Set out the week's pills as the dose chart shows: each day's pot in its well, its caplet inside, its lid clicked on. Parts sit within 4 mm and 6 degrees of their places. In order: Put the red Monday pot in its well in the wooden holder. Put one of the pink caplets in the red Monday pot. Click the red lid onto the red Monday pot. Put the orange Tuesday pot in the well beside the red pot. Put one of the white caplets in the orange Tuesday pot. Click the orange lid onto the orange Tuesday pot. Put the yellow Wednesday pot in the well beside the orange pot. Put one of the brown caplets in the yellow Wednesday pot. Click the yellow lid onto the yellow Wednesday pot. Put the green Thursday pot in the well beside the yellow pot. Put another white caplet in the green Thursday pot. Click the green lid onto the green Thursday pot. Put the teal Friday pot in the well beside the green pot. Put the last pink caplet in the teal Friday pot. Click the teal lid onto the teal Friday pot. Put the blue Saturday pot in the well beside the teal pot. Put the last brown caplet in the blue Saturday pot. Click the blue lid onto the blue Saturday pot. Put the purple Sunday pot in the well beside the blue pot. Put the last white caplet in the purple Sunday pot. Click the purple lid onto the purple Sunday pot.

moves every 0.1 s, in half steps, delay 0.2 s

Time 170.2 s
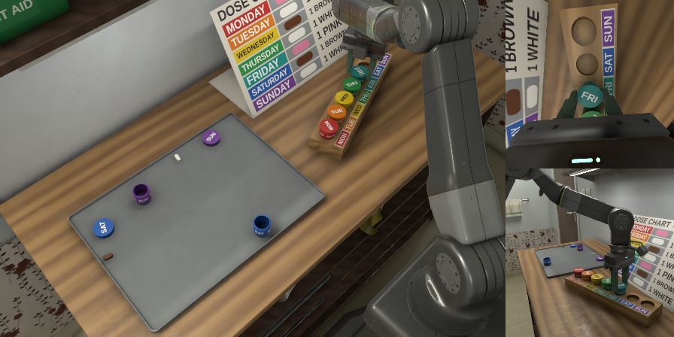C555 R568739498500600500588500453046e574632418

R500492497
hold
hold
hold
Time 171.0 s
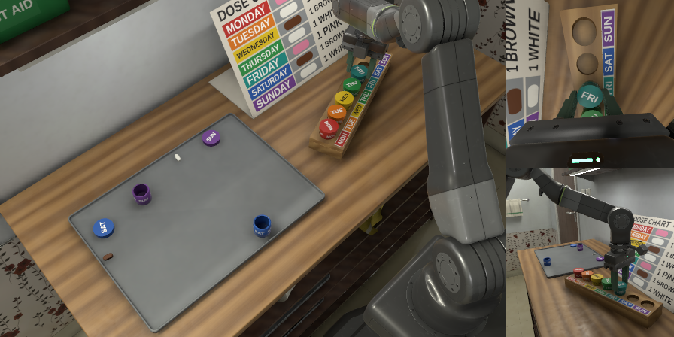C555 R568739498500600500588500453046e574632418

hold
hold
hold
R499480498
R497464492
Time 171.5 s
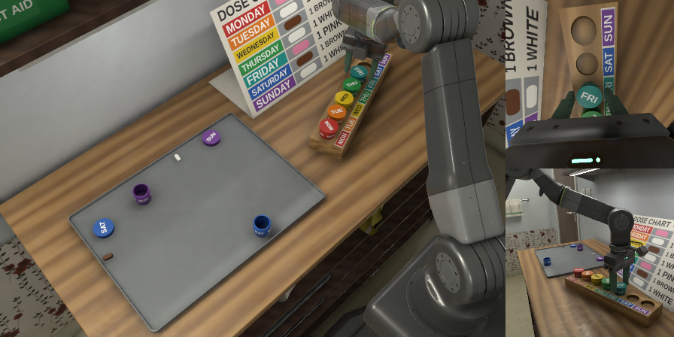C555 R568739498500600499588500453058e574632418

R487458477503496500500
R476464457500494500500
R462472436500492500500
R451484419500490500500
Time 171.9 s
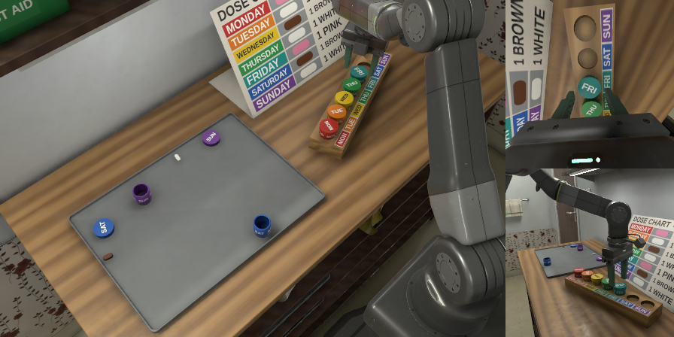C555 R566731493500600500589500455058e574627413

R445490405500488500500
R443496402500488500495
R443498402500488500500
R443498402500488500500
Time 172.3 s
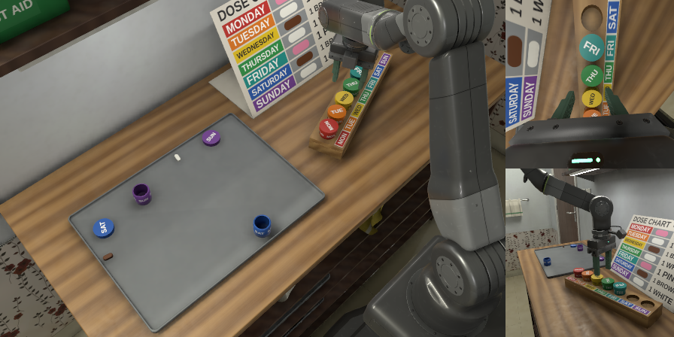C555 R554729475500600500593500463058e570618400

R443498402498488501500
R442498401498488501500
R443498402500486500500
R444498401500486500500
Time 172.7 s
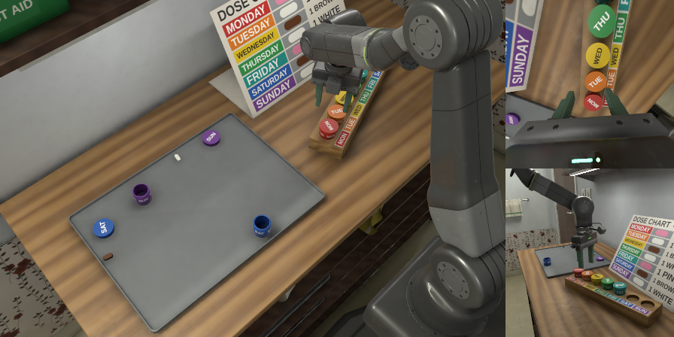C555 R542729454500600500596500471058e567612387

R443500402498488501500
R443500402498488501500
R443498402498488501500
R446498403500488500500
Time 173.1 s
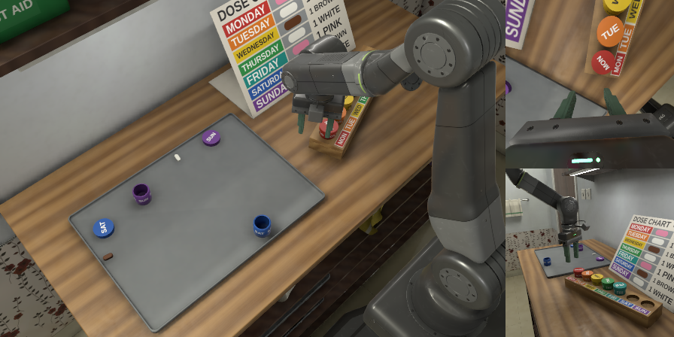C555 R530729433500600500598500481053e564608375

R444498404500488500500
R444498404498488501500
R444500404498488501500
R445502405498488501500
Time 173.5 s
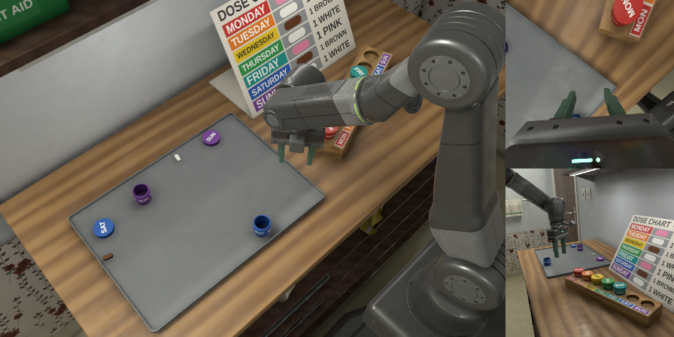C555 R517729413500600501599500489053e562605364

R446506410498488501500
R450512417498488501500
R458522431498490501500
R469530448498494501500
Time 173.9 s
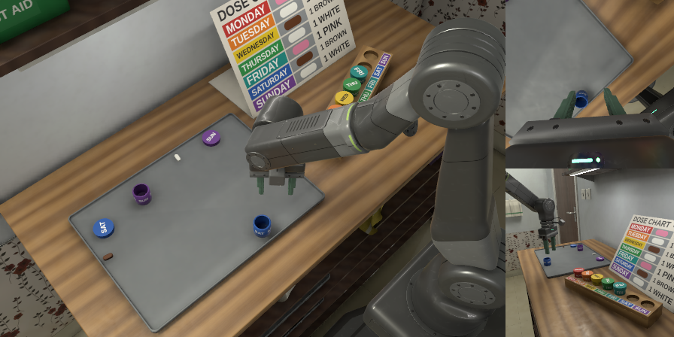C555 R506731393500600501600500498053e558605356

R482530468498496501500
R493526485
R499514496
R502504499500500500500
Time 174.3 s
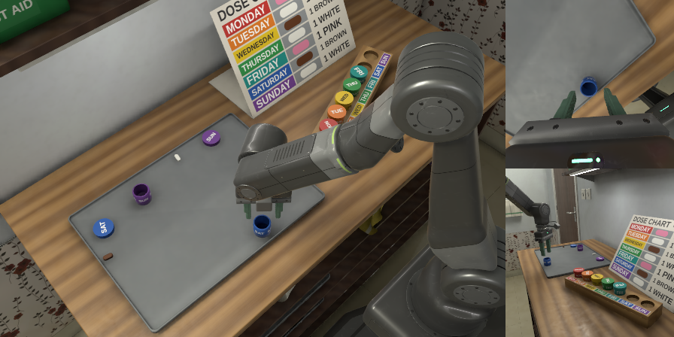C555 R501737386500600500600500502053e552607354

hold
hold
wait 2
R502500503
hold
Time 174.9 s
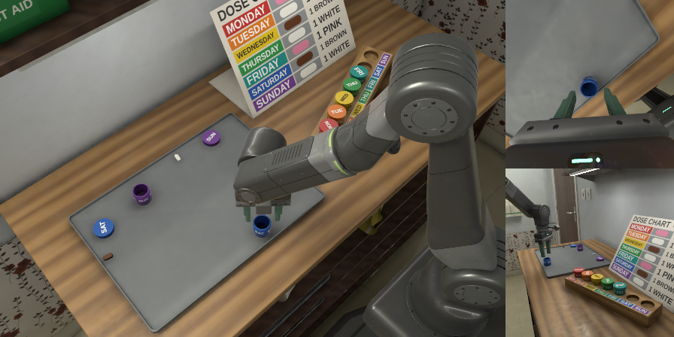C555 R501738385500600500600500502053e552608354

hold
hold
R500516500
R500532500
R500538500
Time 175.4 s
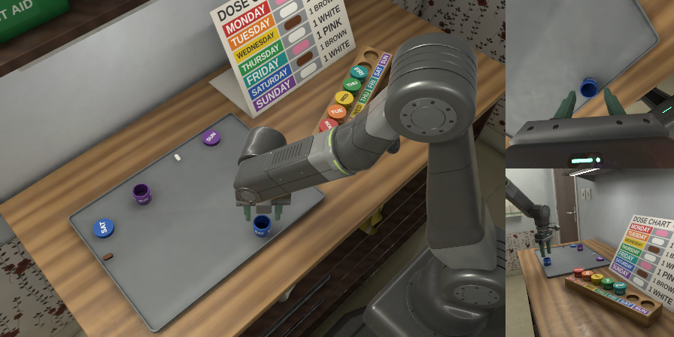C555 R501738386500600500600500502053e551608355

R502536499
R502530499
R502522499
R503510500
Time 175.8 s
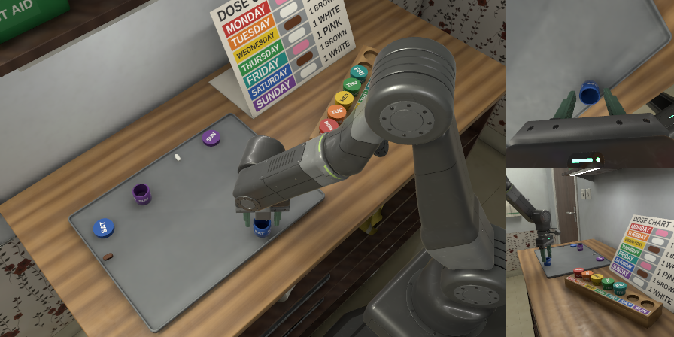C555 R501746386500600500600500502053e544612357

hold
hold
R502498499500500500460
R502498499500500500460
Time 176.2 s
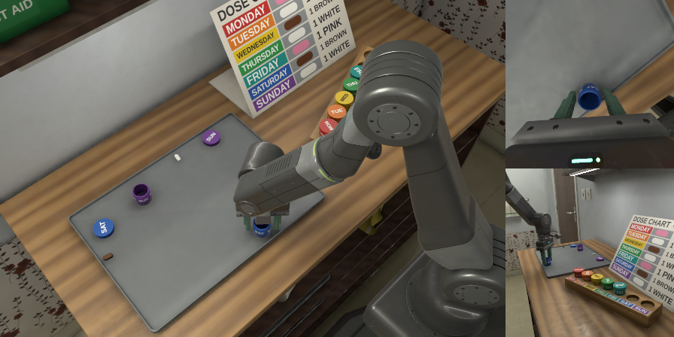C555 R501748386500600500600500502053e543612357

R503498500500500500460
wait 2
R502500499500500500490
R502500499500500500490
R502500499500500500490
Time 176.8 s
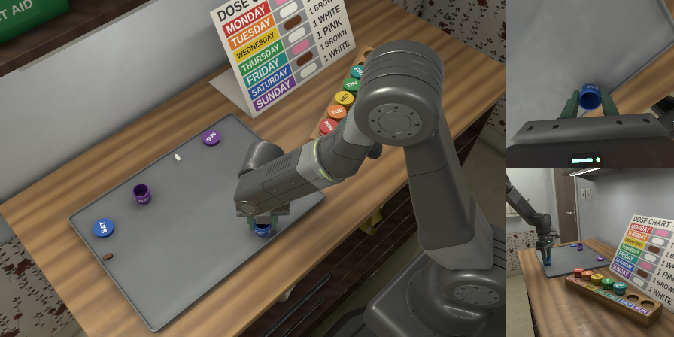C555 R501748386500600500600500502038e543612357

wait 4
R500476500
R500450500
R503434500
R505434503
R510444513500502500500
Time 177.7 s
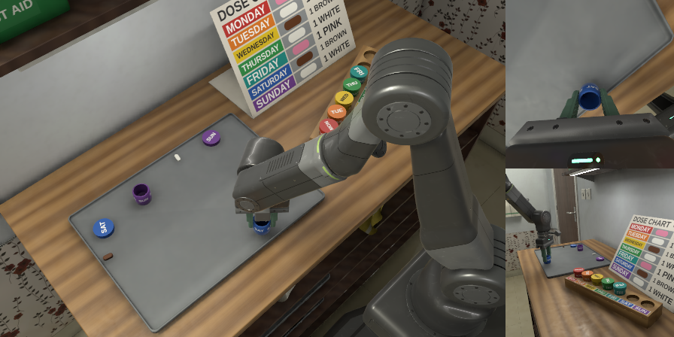C555 R501740386500600500600500502038e550609355

R520456528500504500500
R532470554500506500500
R546482574500508500500
R552492589500510500500
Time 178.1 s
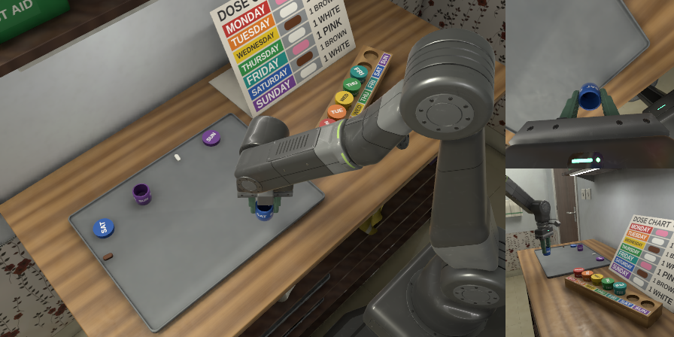C555 R505730392500600500600500499038e558605356

R557498595500510500500
R559500596502512499500
R560500595502512499500
R560500595502512499500
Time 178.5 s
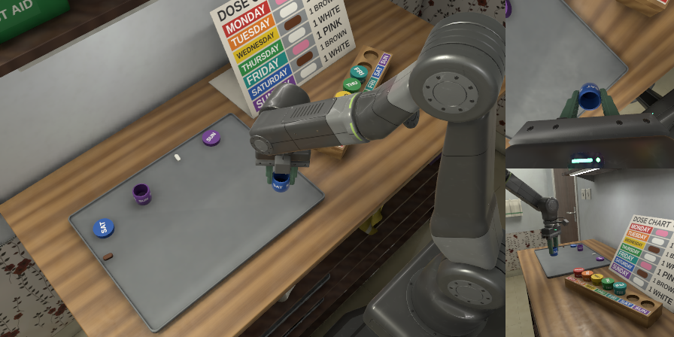C555 R515729409499600499600501493038e562605364

R560500598502510499500
R560500598502510499500
R559500596502512499500
R559500596502512499500
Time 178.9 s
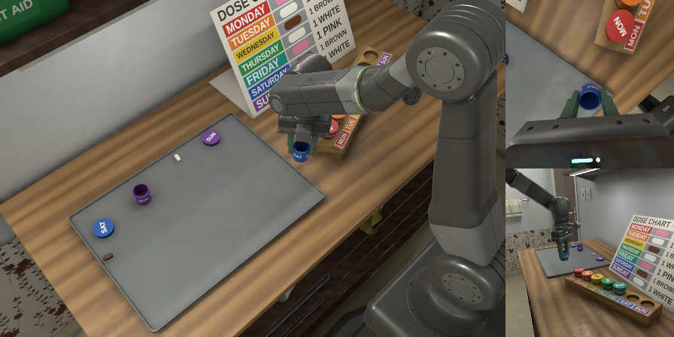C555 R527729430500600499599500484038e564608374

R559498596502512499500
R560498595502512499500
R559500594500510500500
R559500594501510502500
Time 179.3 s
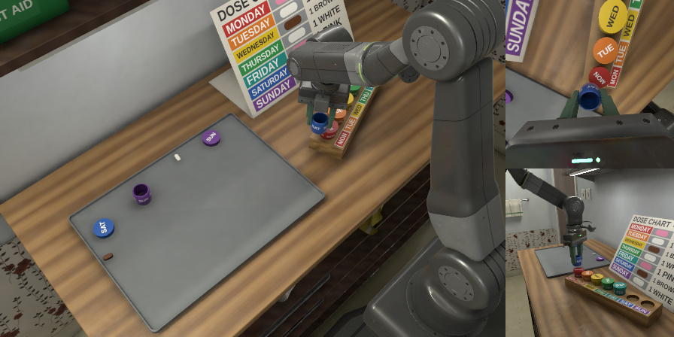C555 R541729453500600499597500474038e566612387

R557498595503512500500
R557498595502512499500
R557498595502512499500
R559500594502510499500
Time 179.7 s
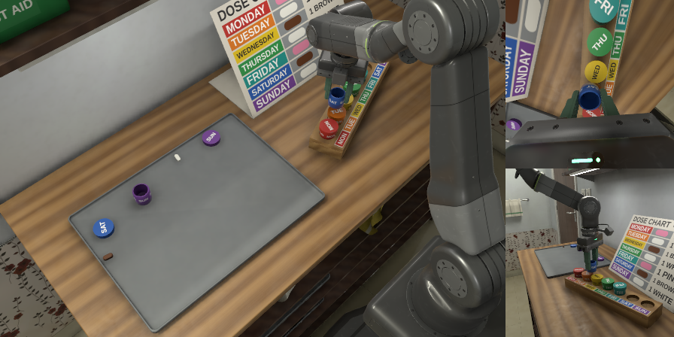C555 R553729474500600500594500467038e570618400

R559498594500510500500
R558498592500512500500
R554500587502512499500
R547506575502510499500
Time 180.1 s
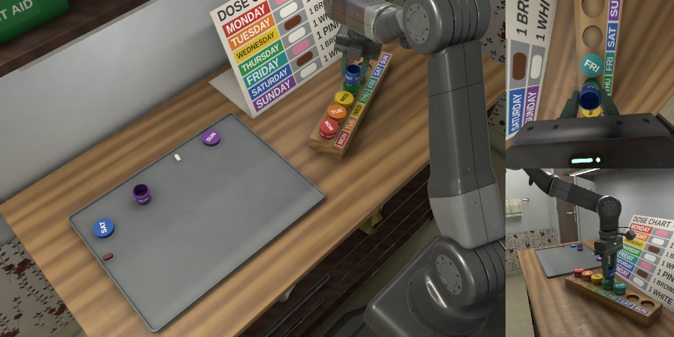C555 R566729495500600499591500459038e574627413

R538512561503508500500
R525520541
R515528522500502500500
R505532506
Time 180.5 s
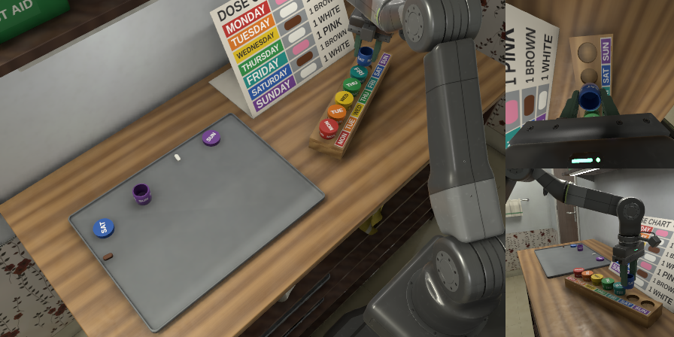C555 R574732508500600500589500454038e577637423

R501526502
R500514497
hold
R500498497
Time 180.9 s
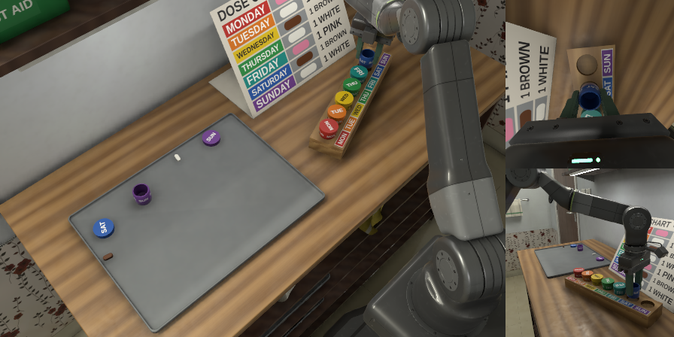C555 R575738510500600499588500453038e577640426

hold
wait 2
R499496496
R498496494
hold
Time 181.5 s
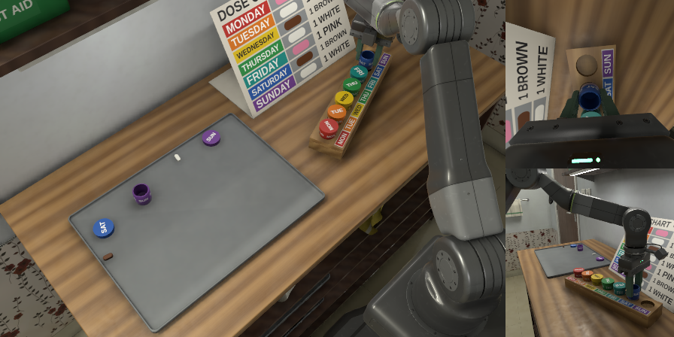C555 R575738510500600499588500453038e577640426

hold
hold
R499508498
R499516498
R500522497
